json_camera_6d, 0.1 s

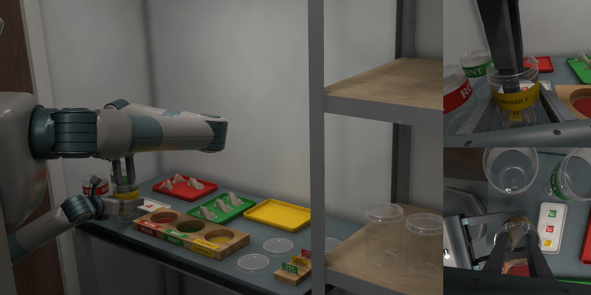R -307 135 2047, 5 95 32, 69 -27 67, 34. L -300 171 2072, 46 -4 89, 88 10 -46, 79. Base. Camera 871, -6 -95 -32
{"right": {"position": [-0.307, 0.135, 2.047], "rotation": [-0.721, -0.185, 0.668, 0.691, -0.266, 0.672], "gripper": 0.034}, "left": {"position": [-0.300, 0.171, 2.072], "rotation": [0.071, -0.994, -0.082, 0.883, 0.101, -0.458], "gripper": 0.079}, "base": [0.000, 0.000, 0.000]}

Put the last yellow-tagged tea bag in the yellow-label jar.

{"right": {"position": [-0.307, 0.135, 2.047], "rotation": [-0.720, -0.186, 0.668, 0.691, -0.267, 0.671], "gripper": 0.034}, "left": {"position": [-0.300, 0.171, 2.072], "rotation": [0.072, -0.994, -0.083, 0.883, 0.102, -0.458], "gripper": 0.065}, "base": [0.000, 0.000, 0.000]}
